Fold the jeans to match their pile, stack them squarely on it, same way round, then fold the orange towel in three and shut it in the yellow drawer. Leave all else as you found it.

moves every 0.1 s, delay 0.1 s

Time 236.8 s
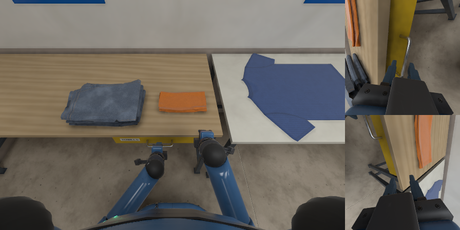C555 R531664335501574567501433574038e559653229 L480699337499571570500570429033e435653231 E500555

L500507504
L500510506
L500512508
L500512510
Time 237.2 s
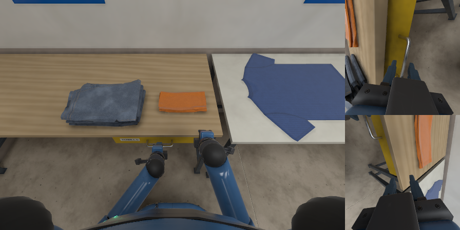C555 R531664335501574567501433574038e559653229 L480702339499571570500570429033e437654232 E500555

L501512510
L501512510
L500511511
L500509509
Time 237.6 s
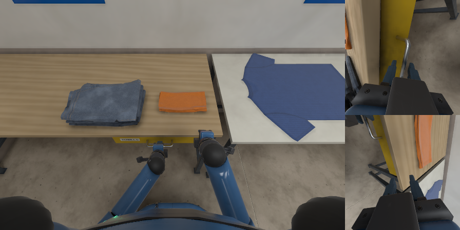C555 R531664335501574567501433574038e559653229 L481708344499571570500570429033e440654236 E500555

L500506506
L500502503
L500500501
hold
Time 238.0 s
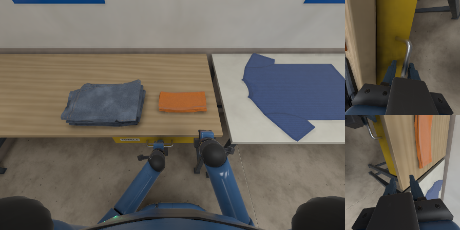C555 R531664335501574567501433574038e559653229 L481710346499571570500570429033e440655237 E500555

L500500500
L500500500500500500467
hold
hold
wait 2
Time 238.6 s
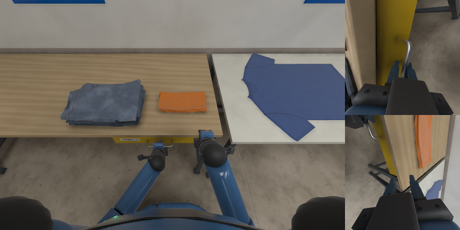C555 R531664335501574567502433574038e559653229 L481711346499572570501570428015e440655237 E500555

hold
hold
hold
hold
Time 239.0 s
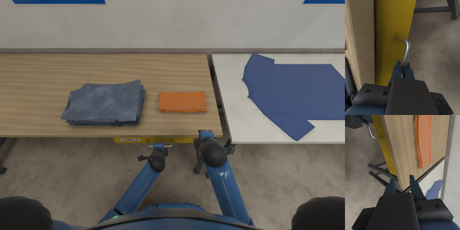C555 R531664336501574567502433574038e559653229 L481710346499572570501570428012e440655237 E500555

hold
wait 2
L500499502
L500499499
L500499495
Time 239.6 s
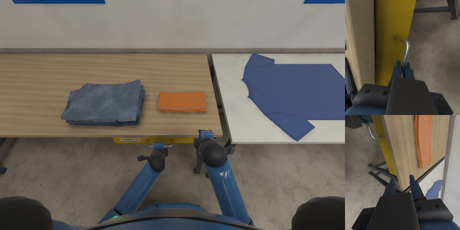C555 R531664335501574567502433574038e559653229 L481710345499571570501570429012e440654237 E500555

L500499489
L500499484
L500499482
L500500482
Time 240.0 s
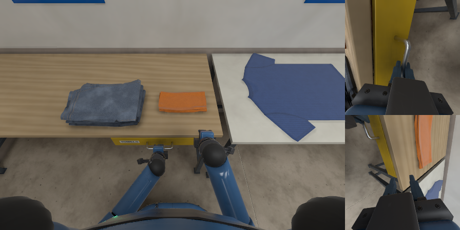C555 R531664335501575567501433574038e559653229 L481710341499571570501570429012e438654234 E500555

L500500483
L500500484
L500500484
L500500483
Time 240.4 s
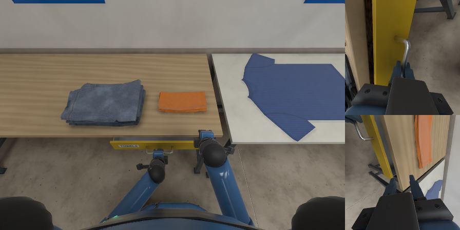C555 R531664335501574567501433574038e559653229 L481710335499571570501570429012e435653231 E500555

L500500483
L500500483
L500500484
L500500484
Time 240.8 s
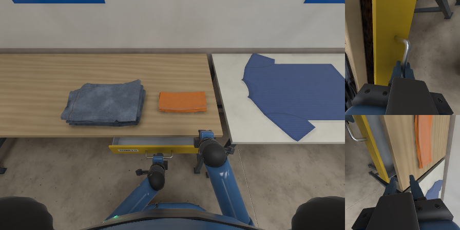C555 R531664335501574567501433574038e559653229 L481710328499571570501570429012e431652228 E500555

L500500483
L500500485
L500500488
L500500492
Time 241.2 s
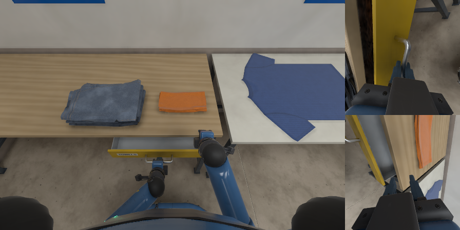C555 R531664335501574567501433574038e559653229 L481710323499571570501570429012e427651226 E500555

L500500495
hold
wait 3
B498500500
B496500500
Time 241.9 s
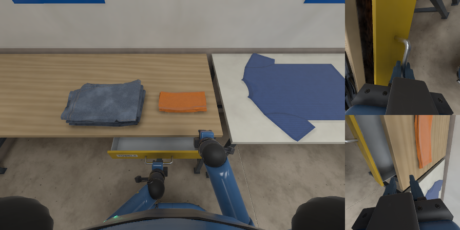C555 R531664335501574567501433574038e559653229 L481710321499571570501570429012e426651226 E500555

B495500500
B495500500
B493500500
B492500500
